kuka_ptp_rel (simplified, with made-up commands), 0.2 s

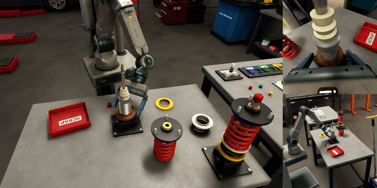R joints -2 28 8 119 -87 46 -46, 590 -67 86, 46 -61 -65, -80 -60 1, 110. Torso joints 371. Base. Camera 1134 -256 618, -71 34 -62, 43 90 0

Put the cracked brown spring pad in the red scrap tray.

PTP_REL {A1 0.47, A2 0.57, A3 -0.35, A4 -0.81, A5 -0.31, A6 -0.52, A7 -0.46}
